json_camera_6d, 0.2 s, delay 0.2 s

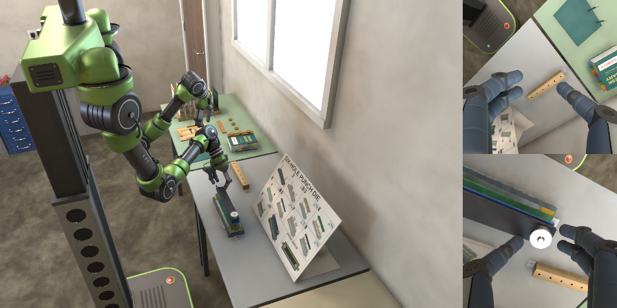R -49 131 1564, 2 82 57, -73 -38 57, 45, tips 0 -30 145, 12 33 146, -12 30 147. L -124 -147 1633, 2 82 57, 46 -52 72, 44, tips 0 31 145, 12 -30 147, -12 -30 146. Base. Camera 1935, -2 -82 -57
{"right": {"position": [-0.049, 0.131, 1.564], "rotation": [-0.681, 0.432, -0.591, -0.732, -0.376, 0.568], "gripper": 0.045, "thumb": [0.000, -0.030, 0.145], "index": [0.012, 0.033, 0.146], "middle": [-0.012, 0.030, 0.147]}, "left": {"position": [-0.124, -0.147, 1.633], "rotation": [-0.888, -0.249, 0.386, 0.459, -0.516, 0.724], "gripper": 0.044, "thumb": [0.000, 0.031, 0.145], "index": [0.012, -0.030, 0.147], "middle": [-0.012, -0.030, 0.146]}, "base": [0.000, 0.000, 0.000]}

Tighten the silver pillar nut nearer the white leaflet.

{"right": {"position": [-0.049, 0.127, 1.560], "rotation": [-0.680, 0.433, -0.591, -0.732, -0.376, 0.567], "gripper": 0.044, "thumb": [0.000, -0.031, 0.145], "index": [0.012, 0.031, 0.147], "middle": [-0.012, 0.030, 0.146]}, "left": {"position": [-0.124, -0.147, 1.633], "rotation": [-0.888, -0.249, 0.386, 0.459, -0.516, 0.723], "gripper": 0.044, "thumb": [0.000, 0.032, 0.145], "index": [0.012, -0.030, 0.147], "middle": [-0.012, -0.029, 0.146]}, "base": [0.000, 0.000, 0.000]}
